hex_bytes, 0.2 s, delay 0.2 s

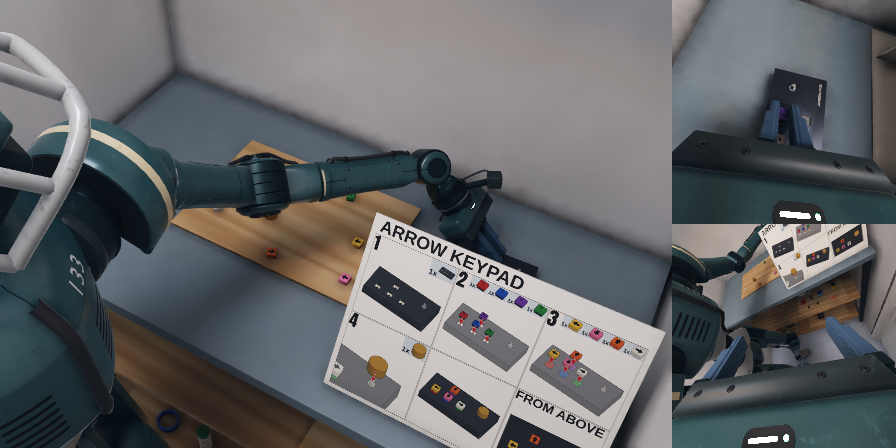R -110 673 141, 20 55 81, 83 35 -43, 110. L 312 1007 868, 64 70 -32, -45 0 -89, 14. Base. Camera 1852, 2 73 68, 100 -2 0

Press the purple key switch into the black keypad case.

80080080080080080000079580473C7F87FE80BFEF800800800
